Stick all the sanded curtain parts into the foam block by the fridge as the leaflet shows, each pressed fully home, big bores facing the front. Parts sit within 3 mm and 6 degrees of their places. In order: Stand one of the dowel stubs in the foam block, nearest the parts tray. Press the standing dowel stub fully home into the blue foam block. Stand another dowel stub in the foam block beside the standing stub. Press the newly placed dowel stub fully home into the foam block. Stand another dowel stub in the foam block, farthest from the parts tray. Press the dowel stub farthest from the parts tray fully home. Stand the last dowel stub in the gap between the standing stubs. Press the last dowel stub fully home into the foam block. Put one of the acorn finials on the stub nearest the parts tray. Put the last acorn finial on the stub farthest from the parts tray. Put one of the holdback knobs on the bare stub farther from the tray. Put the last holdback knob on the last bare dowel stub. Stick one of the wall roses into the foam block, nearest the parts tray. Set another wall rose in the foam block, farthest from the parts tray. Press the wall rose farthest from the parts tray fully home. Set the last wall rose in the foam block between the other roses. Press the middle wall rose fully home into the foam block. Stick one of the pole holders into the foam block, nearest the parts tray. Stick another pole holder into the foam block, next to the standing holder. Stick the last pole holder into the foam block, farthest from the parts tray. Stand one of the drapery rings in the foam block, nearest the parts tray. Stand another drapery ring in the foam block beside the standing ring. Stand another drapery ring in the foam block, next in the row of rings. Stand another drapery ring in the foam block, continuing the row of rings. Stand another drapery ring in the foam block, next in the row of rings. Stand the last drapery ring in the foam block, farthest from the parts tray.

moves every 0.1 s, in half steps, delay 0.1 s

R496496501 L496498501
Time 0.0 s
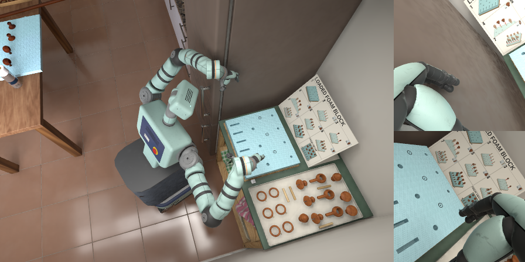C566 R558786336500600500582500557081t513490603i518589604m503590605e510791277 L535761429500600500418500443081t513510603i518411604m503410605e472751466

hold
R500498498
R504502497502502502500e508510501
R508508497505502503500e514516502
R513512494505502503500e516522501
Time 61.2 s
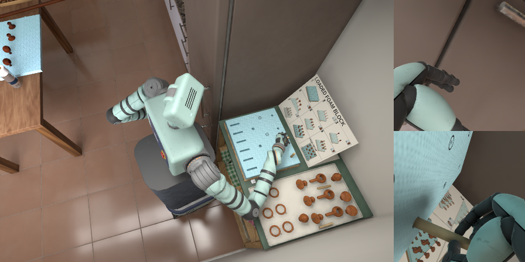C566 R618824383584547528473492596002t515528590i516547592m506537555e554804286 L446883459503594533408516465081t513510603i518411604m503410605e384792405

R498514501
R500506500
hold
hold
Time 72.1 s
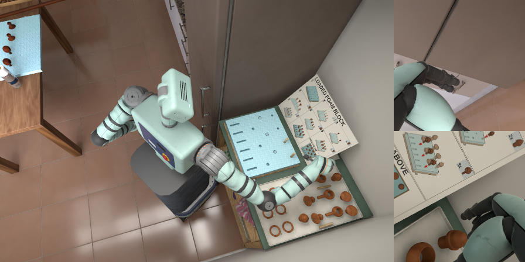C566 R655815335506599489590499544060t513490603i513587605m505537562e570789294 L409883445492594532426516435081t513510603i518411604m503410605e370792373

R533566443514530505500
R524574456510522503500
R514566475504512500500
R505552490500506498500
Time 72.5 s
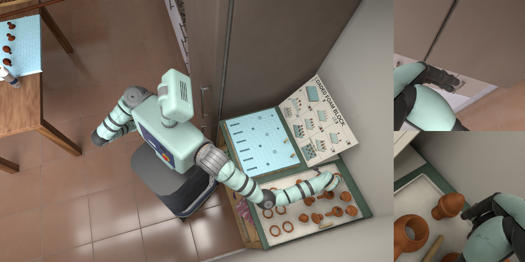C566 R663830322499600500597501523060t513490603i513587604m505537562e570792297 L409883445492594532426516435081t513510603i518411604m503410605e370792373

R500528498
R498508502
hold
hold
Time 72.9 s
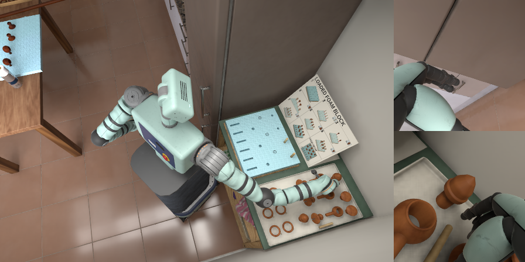C566 R663838321500600500598500521060t513490603i513587604m505537562e570794298 L409883445492594532426516435081t513510603i518411604m503410605e370792373

hold
R500496502
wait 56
R498500502
R498512502
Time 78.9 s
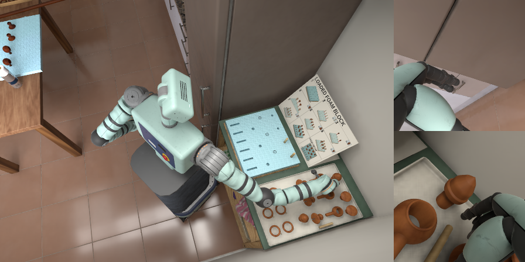C566 R664838321500600500598500521060t513490603i513587604m505537562e570794298 L409883445492594532426516435081t513510603i518411604m503410605e370792373

R498524502500502500500
R500526504
R500522504
R498512502
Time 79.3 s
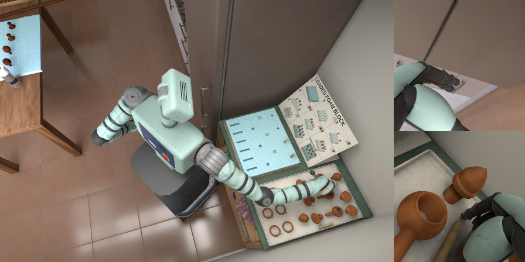C566 R664843321500600500598500520060t513490603i513587604m505537562e570796300 L409883445492594532426516435081t513510603i518411604m503410605e370792373

hold
hold
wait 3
R500494502
hold
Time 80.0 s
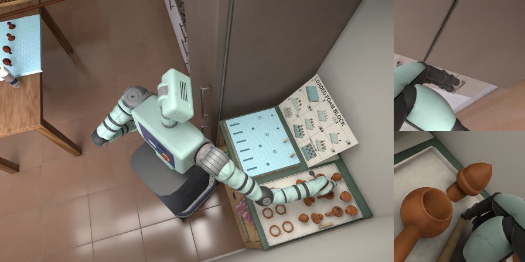C566 R663845321500600500598500520060t513490603i513587604m505537562e570796300 L409883445492594532426516435081t513510603i518411604m503410605e370792373

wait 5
R498498502
hold
R498498502
hold
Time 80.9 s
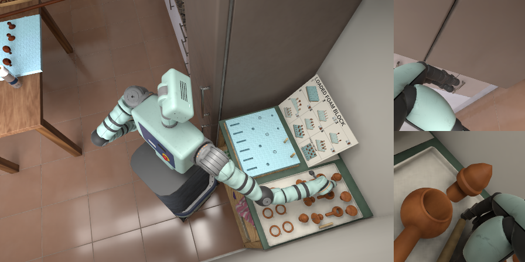C566 R663845321500600500598500520060t513490603i513587604m505537562e570796300 L409883445492594532426516435081t513510603i518411604m503410605e370792373

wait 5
R500498502
R500500502
hold
hold
Ri500502499
hold
Ri500503499
Rt500502501i500501500
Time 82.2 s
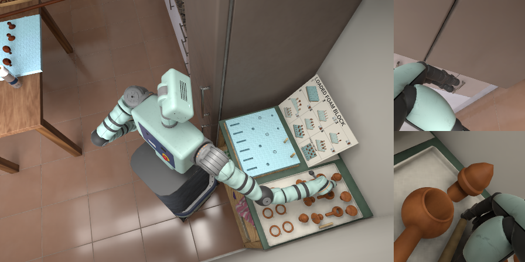C566 R664845321500600500598500520059t513490603i513587605m505537562e570796301 L409883445492594532426516435081t513510603i518411604m503410605e370792373

Rt500509500i500495501
Rt500510499i500495501
Rt500508498i500494501
Rt500507495i500494497
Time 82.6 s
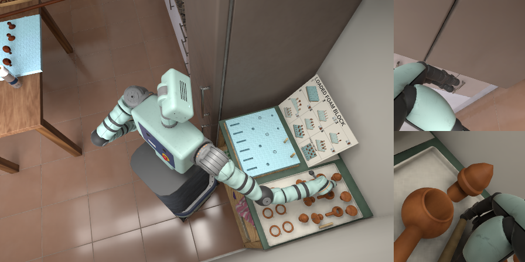C566 R663845321500600500598500520051t513497603i513584605m505537562e570796301 L409883445492594532426516435081t513510603i518411604m503410605e370792373

Rt500505497i500494499
Rt500504503i500493502m500500499
Rt500507504i500488504m501500497
Rt500510504i500486504
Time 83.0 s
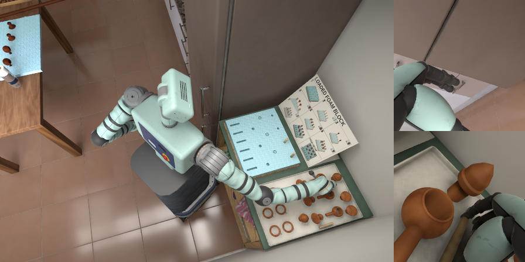C566 R664845321500600500598500520048t513499602i512583604m505537562e570796301 L409883445492594532426516435081t513510603i518411604m503410605e370792373

R498496500i501488502m500500497
R498490500t501512500i501488502m500500497
R500482500
R500476502
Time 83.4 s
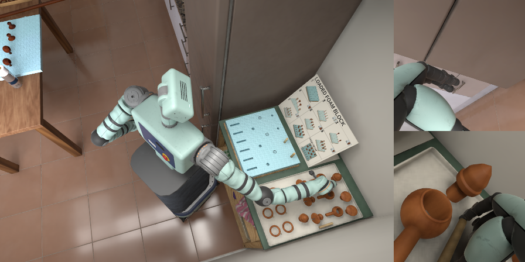C566 R663844321500600500598500520048t513499604i513582606m505537558e569796300 L409883445492594532426516435081t513510603i518411604m503410605e370792373

R498480502t500511499m500500497
R498490502
hold
Rt498507499i500485502m500500498
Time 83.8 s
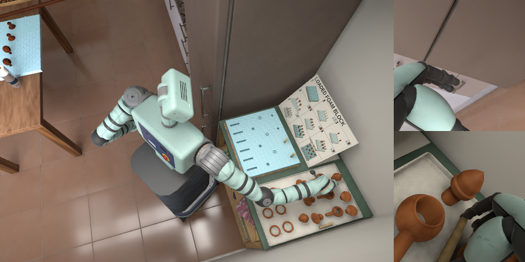C566 R663841321500600500598500520046t514502604i513585605m505537555e570795299 L409883445492594532426516435081t513510603i518411604m503410605e370792373

hold
R498480502500498500500
R495456506500496500500
R485434515500488500500
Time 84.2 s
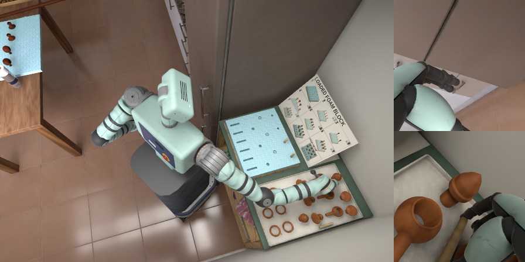C566 R663839321500600500598500521046t513502604i513584605m505537553e570795299 L409883445492594532426516435081t513510603i518411604m503410605e370792373

R470418523500478500500
R454418538500466500500
R443428551502452500500
R436446558502444502500e490494481
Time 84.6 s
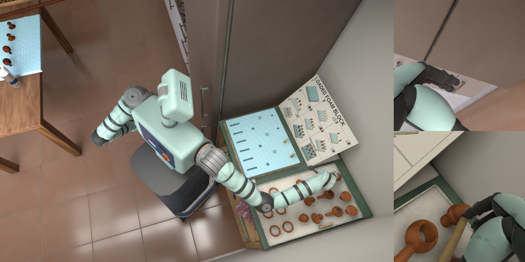C566 R656822328501600500591499540046t513502604i513584605m505537553e568792292 L409883445492594532426516435081t513510603i518411604m503410605e370792373

R432462562500442502500e493500489
R430474564500442502500e493502491
R430484564502440502500e496502496
R428492562502440502500e498504502
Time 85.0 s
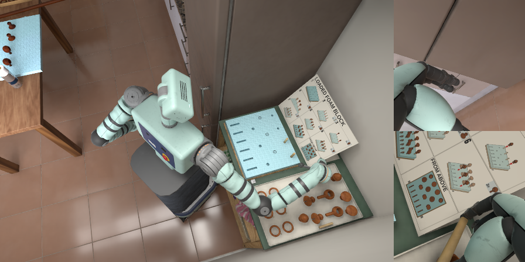C566 R641815341501600500566500575046t513502604i513584605m505537553e566791289 L409883445492594532426516435081t513510603i518411604m503410605e370792373

R428496564500440502500e501506508
R430496564500440502500e507504513
R430496564502440502500e510504517
R430496564502440502500e512502521
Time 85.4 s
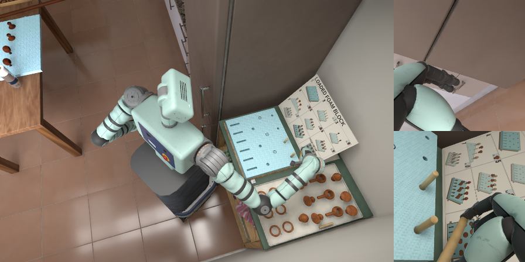C566 R625815355501600499526500597046t513502604i513584605m505537553e566792290 L409883445492594533426516435081t513510603i518411604m503410605e370792373

R430498564500442502500e516500526
R428498564500442502500e517502530
R428500564502440502500
R430502564502440502500
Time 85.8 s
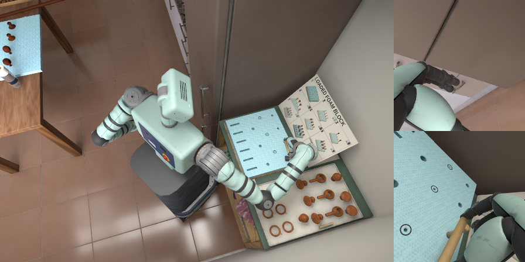C566 R610815368501600499482501598046t513502604i513584605m505537553e569793295 L409883445492594532426516435081t513510603i518411604m503410605e370792373

R430504564500440502500
R430512562500442502500e517510554
R432520560502444502500e513518559
R447526547502458502500e506520549
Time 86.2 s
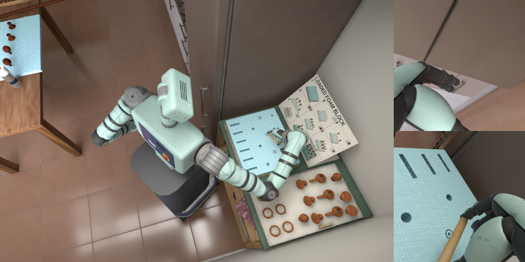C566 R595818382500600500441500581046t513502604i513584605m505537553e573794305 L409883445492594532426516435081t513510603i518411604m503410605e370792373

R472530526500478500500
R489524509500490500500
R496508502i501484502m500501499
hold
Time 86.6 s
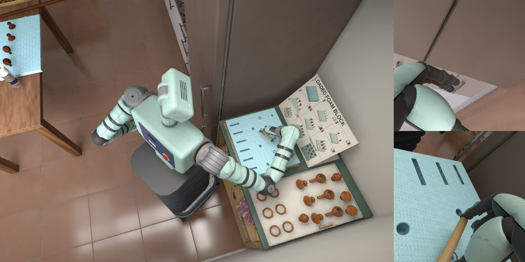C566 R589824387500600500428500570046t513502604i513584605m505537553e573798312 L409883445492594532426516435081t513510603i518411604m503410605e370792373

hold
R500500500
R500510498
R498520496
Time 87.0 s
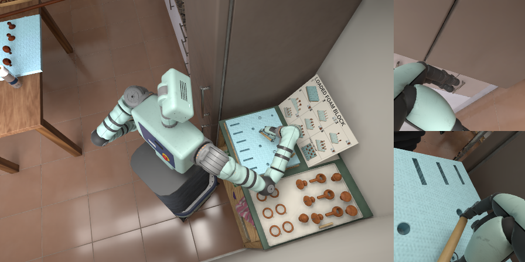C566 R589824387500600500428500570047t513502604i513584605m505538552e573798312 L409883445492594532426516435081t513510603i518411604m503410605e370792373

R499524494498502498500
R501526494
R500522496
R498518500
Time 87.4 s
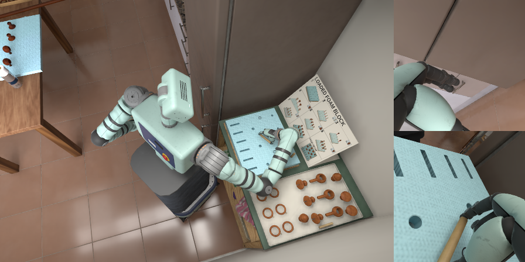C566 R589831385501600499429501570047t513502604i513584605m505538552e571801312 L409883445492594532426516435081t513510603i518411604m503410605e370792373

hold
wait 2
R500498500t499504500i500492502
Rt500501500i500499500
Rt500499501i500501500
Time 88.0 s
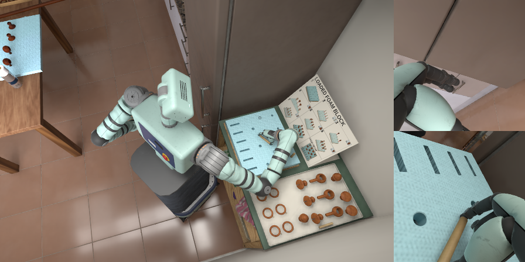C566 R589833385501600499429501570048t512501604i513585605m505538552e570802312 L409883445492594532426516435081t513510603i518411604m503410605e370792373

Rt500498501i500501500
Rt500498501i500502500
Rt500498501i500502500
Rt500494499i500503499m500499504
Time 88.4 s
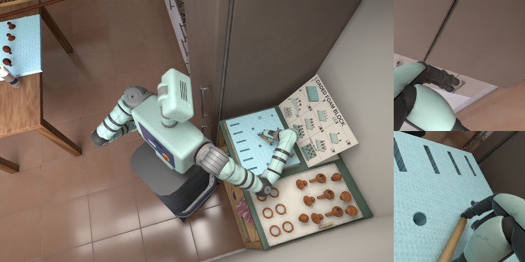C566 R589833385501600499429501570052t512498605i513588604m505538552e570802312 L409883445492594532426516435081t513510603i518411604m503410605e370792373

Rt500494499i500501500m500498506
Rt501494499m500499507
Rm500500505
Rm500501504
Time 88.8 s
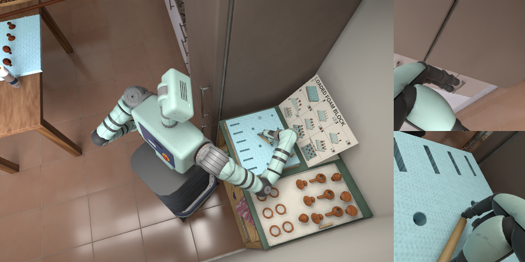C566 R589833385501600499429501570058t513492604i513589604m505536559e570802312 L409883445492594532426516435081t513510603i518411604m503410605e370792373

Rt500499500
hold
Rm500500501
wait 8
R498498500
hold
R500498500
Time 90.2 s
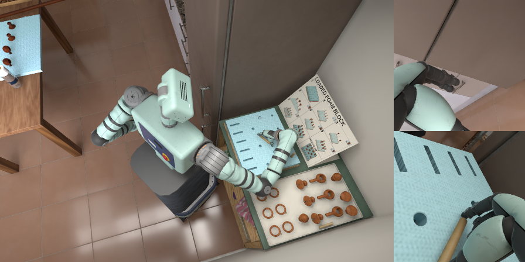C566 R589833385501600499429501570060t513490603i513589604m505537562e570802312 L409883445492594532426516435081t513510603i518411604m503410605e370792373

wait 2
R498486500
R498476500
R498464500e510486499
R498456502e514482499
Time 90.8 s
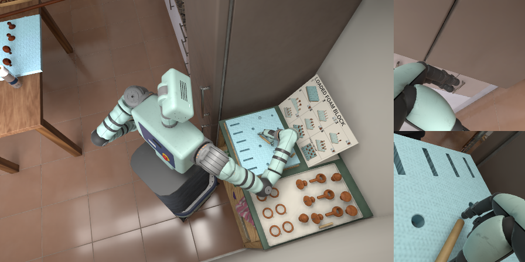C566 R589830385501600499429501570060t513490603i513589604m505537562e571801311 L409883445492594532426516435081t513510603i518411604m503410605e370792373

R500456502e516478497
R500460500e514480497
R498476500
hold
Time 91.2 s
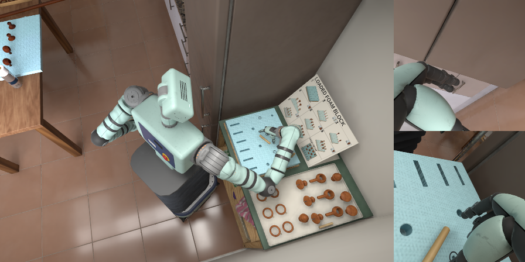C566 R589822385501600499429502570060t513490603i513589604m505537562e574796311 L409883445492594532426516435081t513510603i518411604m503410605e370792373

hold
R504494500495522506500t500502501i500493502
R506492499491546511500t500507501i500488496
R506494497491554513500t500510498i500485491
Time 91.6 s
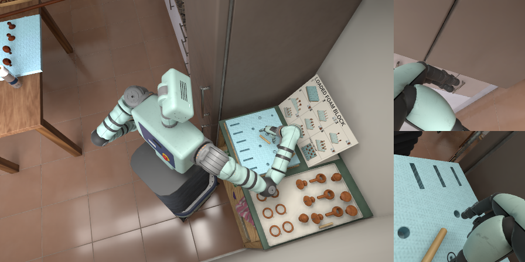C566 R589821385499600498434501575059t513491604i513587604m505537562e574796310 L409883445492594532426516435081t513510603i518411604m503410605e370792373

R507496495493554515500t500511493i500488486
R507498495494554518500i500491490e484508476
R506498497497554516500i501490495
R504498496499554516500t495497492i501490499
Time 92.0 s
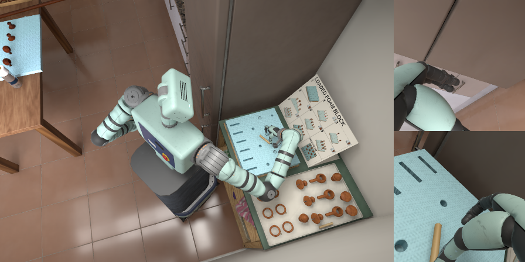C566 R591820384485599494470501596032t518508603i513568592m505537562e572796305 L409883445492594532426516435081t513510603i518411604m503410605e370792373

R505498494501554516500i500495500
R507498495501554516500t498499488i500495500e476512472
R507500495503554516500t500507492
R507502493505554516500t500511495
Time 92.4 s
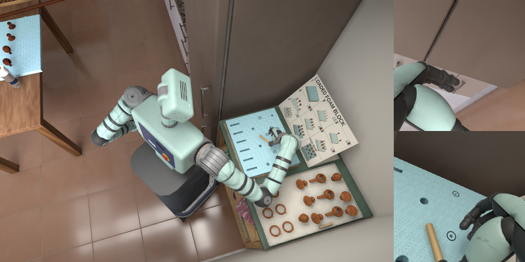C566 R592820383472596503512501599029t513506595i514560591m505537562e568797299 L409883445492594532426516435081t513510603i518411604m503410605e370792373

R505504492507554517500t501511498
R503514494509554515500t500505499e456530478
R503524494509552513500e449540485
R503534494507540509500t500501500
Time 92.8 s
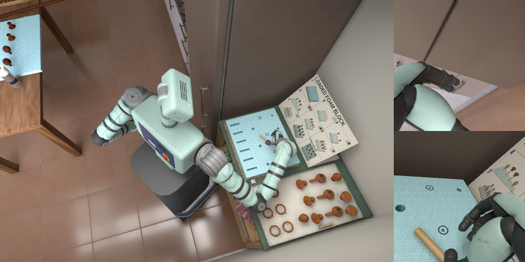C566 R593822382465591521552500585016t514518591i514557591m505537562e560802293 L409883445492594532426516435081t513510603i518411604m503410605e370792373

R500540496506528505500t501503500
R500524500t501500500i500499500
R500506502500504500500t500502499i500496499m500500499
Rt500501500i500499500m499500500
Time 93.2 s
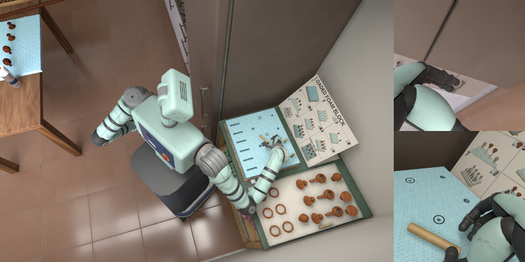C566 R593829382466588533570500572015t514520591i514557591m505537562e552808292 L409883445492594532426516435081t513510603i518411604m503410605e370792373

R500498500t500503499i500498499m500500499
R500500500t500501501i500502501m500500501
R500512502
R500526504500498500500
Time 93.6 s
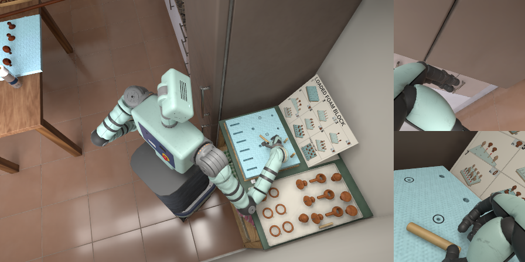C566 R593829382467588533570500571012t514522590i515555591m505537562e552808292 L409883445492594532426516435081t513510603i518411604m503410605e370792373

R500528502
R500524500
R500514500
hold
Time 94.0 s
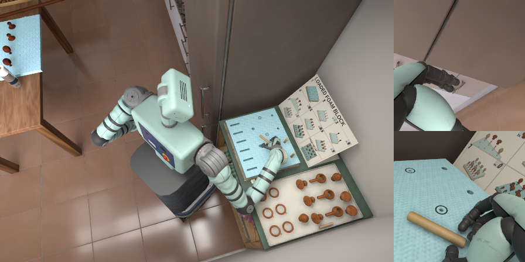C566 R593836382466588533570500572013t514522591i515557592m505537563e549811293 L409883445492594532426516435081t513510603i518411604m503410605e370792373

hold
Rt500505500i500495500
hold
Ri500495500
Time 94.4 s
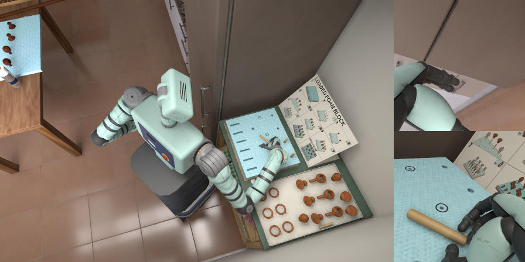C566 R593836382466588533570500572009t515524591i515555592m505537563e549811293 L409883445492594532426516435081t513510603i518411604m503410605e370792373

Ri501495500
Ri501495500
Rt500502500i501495500
Rt500501500i500499500
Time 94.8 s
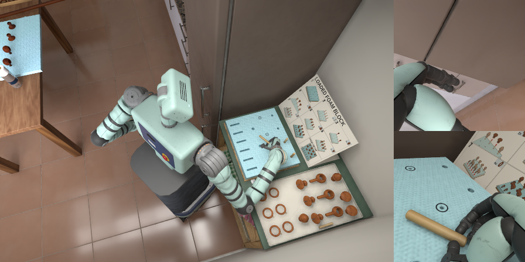C566 R593836382466588533570500572004t515527591i516549592m505537563e549811293 L409883445492594532426516435081t513510603i518411604m503410605e370792373

Rt500500499i500498499m500500499
Rt500503498i500496497m500500497
hold
R500494502t500504499i501496499m500500497
R500488502t500502500i501498500m500500497
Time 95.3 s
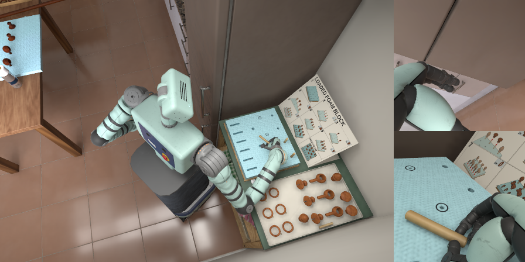C566 R593836382466588533570500572003t515527590i515548591m505537560e549811293 L409883445492594532426516435081t513510603i518411604m503410605e370792373

R500482500i500498500
R500478500m500500498
R500482502e504498502
hold
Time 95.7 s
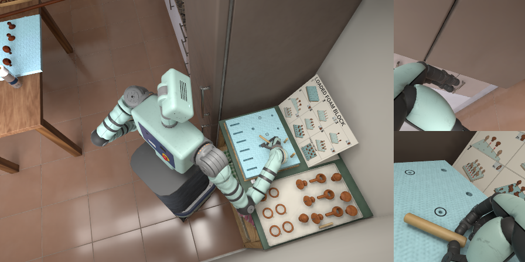C566 R593833382466588533570500572003t515527590i515548592m505537557e551809292 L409883445492594532426516435081t513510603i518411604m503410605e370792373

hold
hold
R500474502498498498500
R501450506495496493500
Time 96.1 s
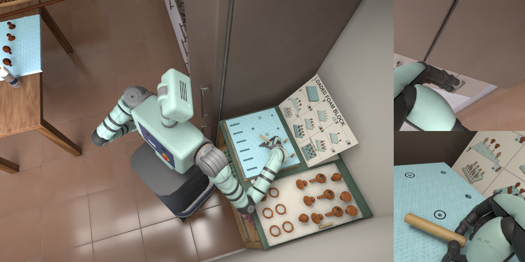C566 R593832382466588533570500572003t515527590i515548592m505537557e551810293 L409883445492594532426516435081t513510603i518411604m503410605e370792373

R509434515487486485500
R512430523478476474500
R516444528475472466500t500503499i501497498e565454532
R515462530475470462500t500502499e551468539
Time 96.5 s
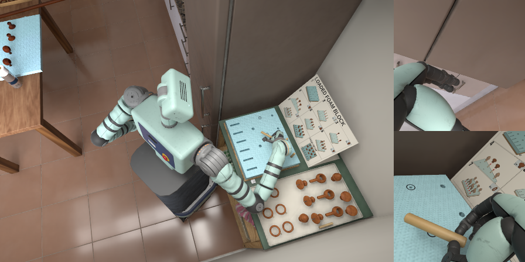C566 R595820384475595521562499579003t515527590i515548592m505537557e562801294 L409883445492594533426516435081t513510603i518411604m503410605e370792373

R515476530478470460500e539478538
R514486527480470458500i500498499e527488535
R514492527484468456500
R514496527486468457500
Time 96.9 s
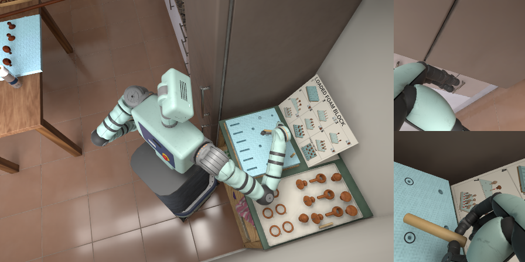C566 R600814390503600500541498591003t515527590i516547592m505537557e571795302 L409883445492594532426516435081t513510603i518411604m503410605e370792373

R514500525488470455500
R512500525490470453500t500503499i500497499
R512498523494470453500m500500499
R514500523496468453500t501504498i501496498
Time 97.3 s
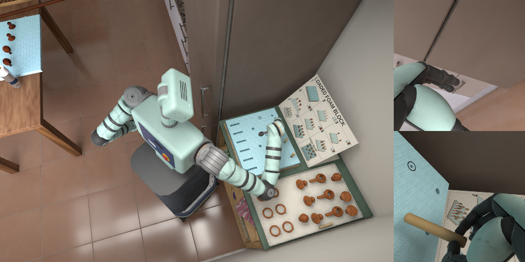C566 R604815395538592496517498598003t515527590i515547592m505537557e572797307 L409883445492594532426516435081t513510603i518411604m503410605e370792373

R514502521500468454500m500501498
R514502521502470454500
R514504521504470454500t501505499i501495498m500500498
R514506519508470455500t500505499m500500498
